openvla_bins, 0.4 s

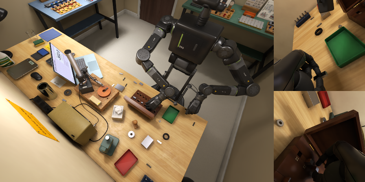R 92 125 1001, -43 25 87, -59 65 -48, 5, tips 15 32 124, 16 62 126, 7 43 74, -10 40 66, -21 39 59. L 390 161 994, -8 57 82, 55 -66 51, 0, tips 17 -36 106, 19 -55 108, 6 -45 63, -10 -43 56, -22 -42 50. Base. Camera 1712, 4 -54 -84

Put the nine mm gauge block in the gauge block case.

128 125 122 128 128 128 14 128 128 128 128 128 128 128 128 128 128 128 128 128 128 128 128 128 128 128 128 128 1 128 128 128 128 129 127 128 128 128 128 128 128 128 128 128 128 128 128
